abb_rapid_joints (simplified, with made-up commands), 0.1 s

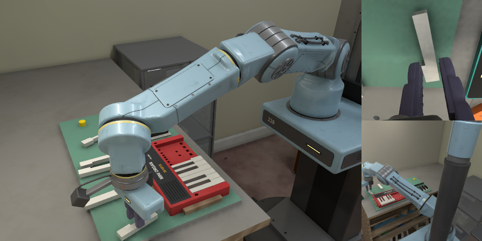R joints -25 70 -29 45 5 83 145, 739 184 48, 0 -1 -100, -26 97 -1, 18. Torso joints 524. Base. Camera 855 626 514, -39 -78 -49, -90 44 0
MoveAbsJ [-24.7,70.2,-28.8,45.1,4.8,82.5,144.7], v10, fine, tool0;
g_MoveTo 18.1;
Set_torso [523.7];
Set_base [0.0,0.0,0.0];

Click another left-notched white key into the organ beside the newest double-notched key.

MoveAbsJ [-24.9,70.3,-28.7,45.7,5.2,81.8,144.9], v30, fine, tool0;
Set_base [0.0,0.1,0.0];
